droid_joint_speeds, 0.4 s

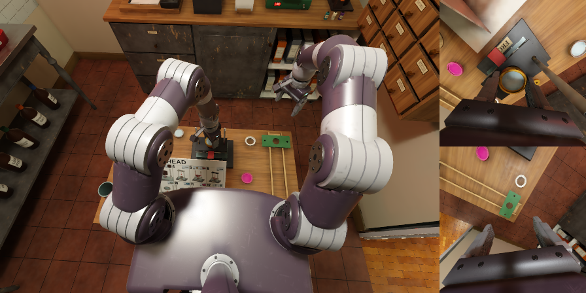R joints 7 29 34 66 0 51 45, 523 -242 312, 0 1 -100, 79 61 0, 83. L joints -18 43 35 83 0 19 -34, 433 64 149, 0 0 -100, 79 61 0, 55. Torso joints 838. Base. Head 3 63. Camera 7 2 934, 45 2 -89, 5 -100 0

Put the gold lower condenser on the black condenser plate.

[0.00, 0.00, 0.00, 0.00, 0.00, 0.00, 0.00, 0.11, 0.00, 0.09, 0.01, -0.06, 0.00, -0.04, 0.00, 0.53, 0.000, 0.000, 0.000, 0.000, 0.00, 0.00]
